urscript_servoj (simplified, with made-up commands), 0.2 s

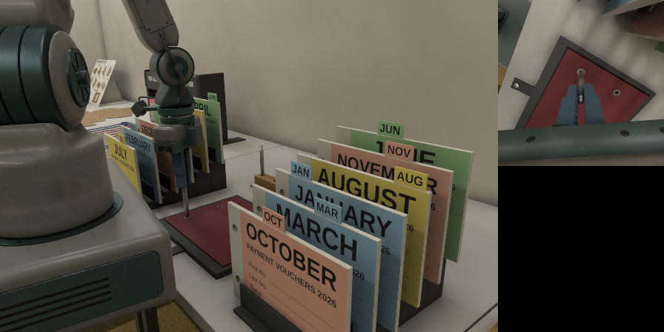R joints -67 30 -27 140 46 18 45, 295 217 95, 0 0 -100, 73 69 0, 8. Torso joints 559. Base. Camera 73 -509 364, 43 85 -31, 88 -47 -5
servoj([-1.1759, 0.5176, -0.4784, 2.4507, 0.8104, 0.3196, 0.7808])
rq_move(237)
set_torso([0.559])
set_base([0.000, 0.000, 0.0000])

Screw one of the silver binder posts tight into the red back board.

servoj([-1.2736, 0.5474, -0.5879, 2.4500, 0.9366, 0.3662, 1.1359])
rq_move(255)
set_base([0.000, 0.000, -0.0001])
